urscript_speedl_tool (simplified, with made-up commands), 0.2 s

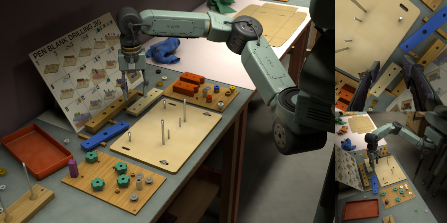R -126 689 1142, 1 100 -1, -100 1 -5, 49. Base. Camera 1668, -2 56 83, 100 3 0

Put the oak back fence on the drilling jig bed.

speedl(in_tool([-0.126, 0.187, 0.055, 0.00, 0.00, 1.22]), a=5)
rq_move(151)
set_base([0.000, 0.000, 0.00])
